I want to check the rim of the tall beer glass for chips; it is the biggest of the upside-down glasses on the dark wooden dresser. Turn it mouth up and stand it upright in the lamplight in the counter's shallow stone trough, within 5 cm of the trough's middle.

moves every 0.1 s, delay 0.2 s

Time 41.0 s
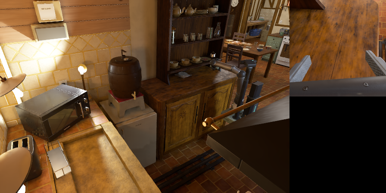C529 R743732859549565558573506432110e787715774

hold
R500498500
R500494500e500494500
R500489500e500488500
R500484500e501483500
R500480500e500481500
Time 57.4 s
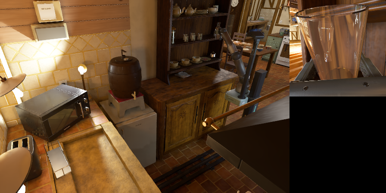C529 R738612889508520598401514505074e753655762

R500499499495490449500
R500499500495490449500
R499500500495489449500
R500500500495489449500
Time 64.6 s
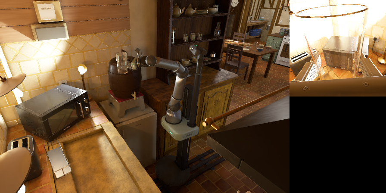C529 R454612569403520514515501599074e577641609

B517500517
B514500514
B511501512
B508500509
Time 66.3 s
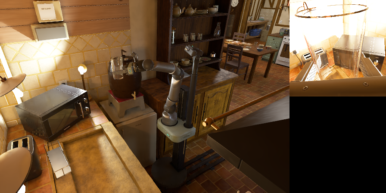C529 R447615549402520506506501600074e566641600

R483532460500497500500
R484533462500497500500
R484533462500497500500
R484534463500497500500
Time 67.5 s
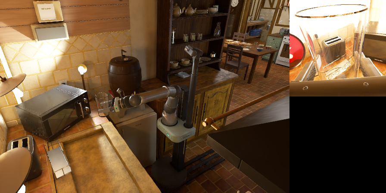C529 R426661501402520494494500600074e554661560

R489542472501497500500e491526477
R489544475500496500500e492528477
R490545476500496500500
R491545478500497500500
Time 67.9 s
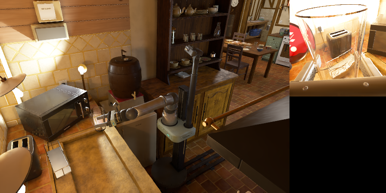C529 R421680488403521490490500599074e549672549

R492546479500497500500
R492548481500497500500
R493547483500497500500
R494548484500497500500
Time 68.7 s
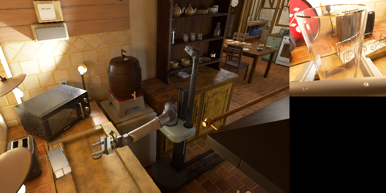C529 R414723470404521480480500598074e543699534

R497549493
R498544495
R499538498
R500530499
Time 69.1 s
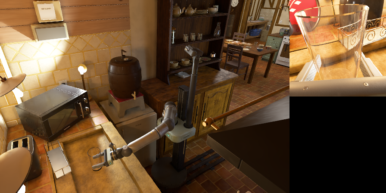C529 R412745466405521478477500597074e542716529

R500524500
R501517500e501518498
R501511500e502513499
R501505499
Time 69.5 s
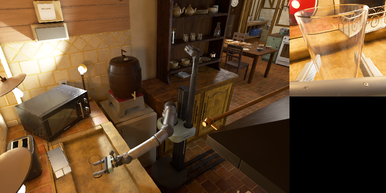C529 R411760466405521478477500597074e541727528

R500501500
hold
hold
hold
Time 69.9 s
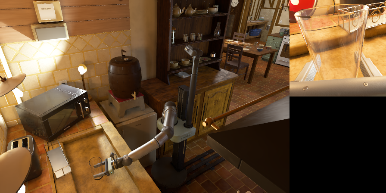C529 R412763466405521478477500597074e541731528

hold
R500501500
R500503500
R500504501
R500504501
R501504500
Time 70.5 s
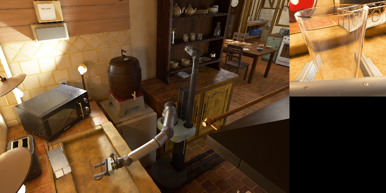C529 R412764466405521478477500597074e541732528

R500504500
R500504500
R500503500
R501503500
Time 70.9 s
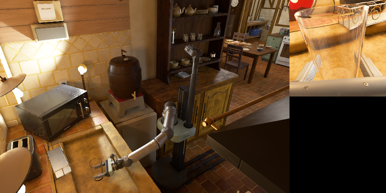C529 R412766466405521478477500597074e541733528

R501504500
R500499500500500500500
hold
hold
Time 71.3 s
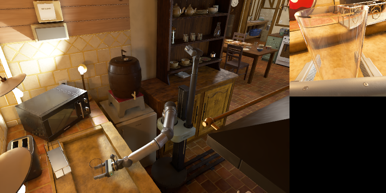C529 R412767466405520478477499597074e541735528

hold
hold
hold
R500500500500500500536
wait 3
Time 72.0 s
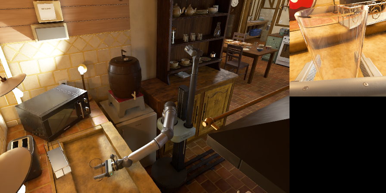C529 R412767466405521478477499597082e541734528

R501500501
R508497502
R518493504
R529488506
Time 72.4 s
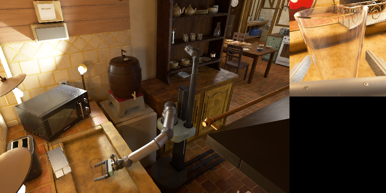C529 R412767466405521478477499597110e541734528

R537483508
R539479509
R538476509
R536474508
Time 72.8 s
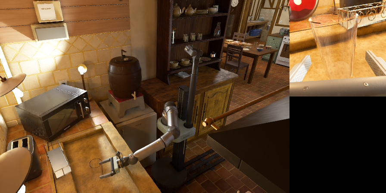C529 R426760469405521477476500597110e560727527

R535472508
R529474507
R523478505
R516483504
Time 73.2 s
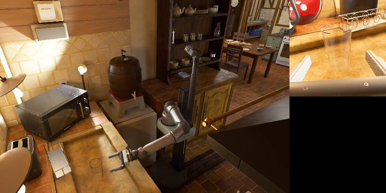C529 R440750472405520477477500597110e573719529

R511487503
R506493501
hold
hold
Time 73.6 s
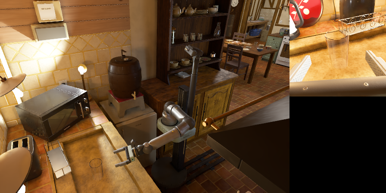C529 R448742474405521477477500597110e580712532

hold
hold
hold
hold
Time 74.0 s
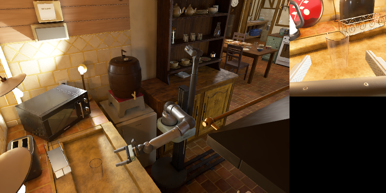C529 R448742474405521478477499597110e581711532

hold
hold
hold
hold
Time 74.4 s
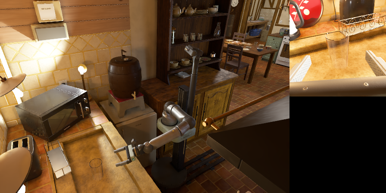C529 R448742474405521478477499597110e581711532

done
